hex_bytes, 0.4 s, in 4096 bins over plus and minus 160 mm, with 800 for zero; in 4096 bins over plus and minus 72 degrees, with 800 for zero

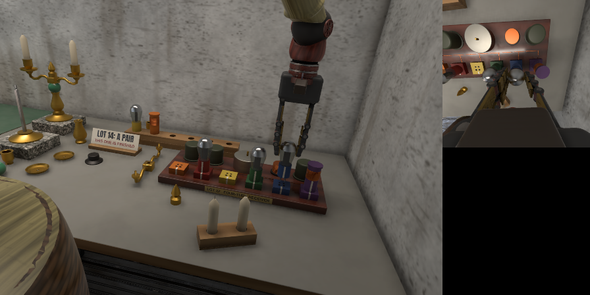R 192 272 655, 0 100 0, 97 0 -23, 39. Camera 423, 3 40 91, 100 -8 0

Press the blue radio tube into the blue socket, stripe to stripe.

8018098108067FC7FDC19
